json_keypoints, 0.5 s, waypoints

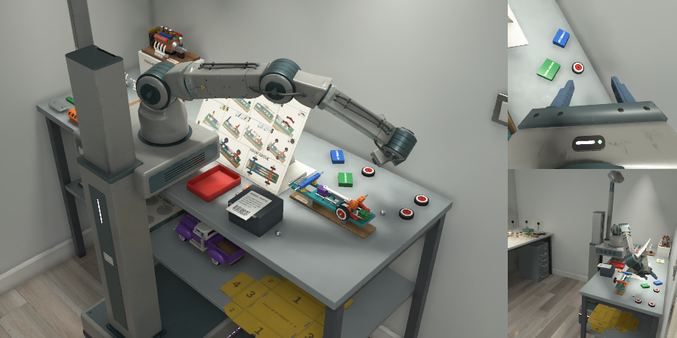R 458 -545 142, 61 47 -64, 79 -44 43, 71. Base. Camera -931 -1278 1134, 61 56 -57, 68 -74 0
{"arm": {"points": [384.6, -600.9, 219.1, 422.0, -525.2, 122.5, 493.5, -564.9, 161.5]}, "base": [0.0, 0.0, 0.000]}

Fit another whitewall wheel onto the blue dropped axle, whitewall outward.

{"arm": {"points": [441.8, -527.3, 127.9, 479.5, -429.7, 53.8, 542.0, -495.4, 54.5]}, "base": [0.1, 0.0, 0.000]}
